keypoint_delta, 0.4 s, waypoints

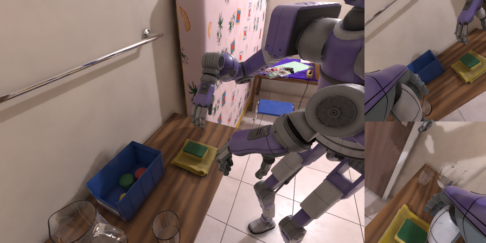R 66 430 601, 0 100 0, -47 0 -88, 80, tips 15 -1 124, 21 94 126, 4 94 125, -13 95 121. L 118 340 273, -1 100 0, 88 1 -48, 51, tips 15 -14 124, 21 -80 126, 4 -80 126, -13 -80 122. Camera 622, -4 59 81, 100 7 0

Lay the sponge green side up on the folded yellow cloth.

done
